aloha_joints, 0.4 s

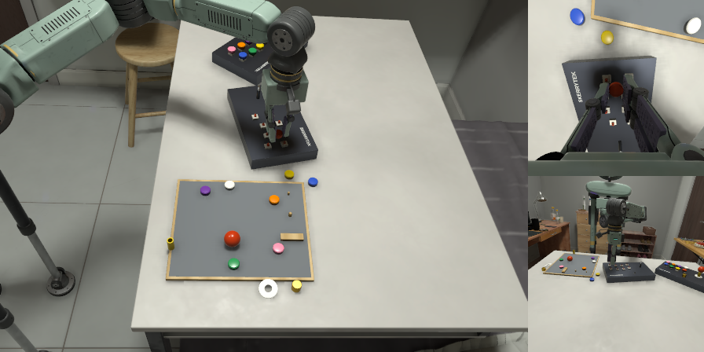R joints -42 105 89 78 75 95 48, 815 21 81, 0 0 -100, -100 -9 0, 20. Torso joints 575. Camera 649 -707 789, 13 64 -76, 99 -11 7
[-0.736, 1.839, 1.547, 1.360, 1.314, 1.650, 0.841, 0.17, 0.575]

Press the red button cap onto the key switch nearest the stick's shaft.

[-0.774, 1.823, 1.524, 1.360, 1.335, 1.669, 1.184, 0.09, 0.575]
